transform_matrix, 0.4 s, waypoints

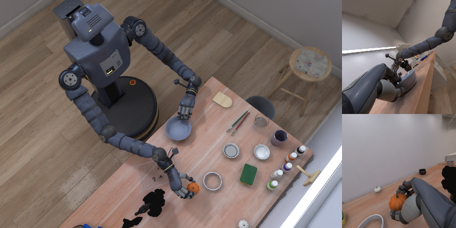R 858 -178 91, 75 38 -55, 60 -74 31, 48, tips 15 15 124, 21 76 125, 3 80 126, -13 74 121, -27 75 109. L 552 67 32, 32 -72 -62, -25 57 -78, 2, tips 15 -37 124, 21 -56 125, 4 -53 126, -13 -59 122, -28 -52 109. Camera 1001 -390 1505, -31 27 -91, 73 69 -4
right matrix: 0.289 0.597 0.748 0.858 0.558 -0.741 0.375 -0.178 0.778 0.309 -0.547 0.091; gripper: 0.048; thumb: 0.015 0.015 0.124; index: 0.021 0.076 0.125; middle: 0.003 0.080 0.126; ring: -0.013 0.074 0.121; little: -0.027 0.075 0.109
left matrix: -0.914 -0.248 0.321 0.552 -0.406 0.569 -0.715 0.067 -0.005 -0.784 -0.621 0.032; gripper: 0.002; thumb: 0.015 -0.037 0.124; index: 0.021 -0.056 0.125; middle: 0.004 -0.053 0.126; ring: -0.013 -0.059 0.122; little: -0.028 -0.052 0.109

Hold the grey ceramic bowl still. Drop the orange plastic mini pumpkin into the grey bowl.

right matrix: 0.128 0.751 0.648 0.774 0.641 -0.561 0.524 -0.120 0.757 0.348 -0.553 0.104; gripper: 0.033; thumb: 0.014 0.029 0.122; index: 0.020 0.070 0.124; middle: 0.004 0.074 0.125; ring: -0.012 0.073 0.122
left matrix: -0.912 -0.252 0.324 0.551 -0.410 0.559 -0.720 0.068 0.000 -0.790 -0.613 0.033; gripper: 0.000; thumb: 0.016 -0.051 0.120; index: 0.020 -0.051 0.123; middle: 0.004 -0.049 0.124; ring: -0.013 -0.056 0.121
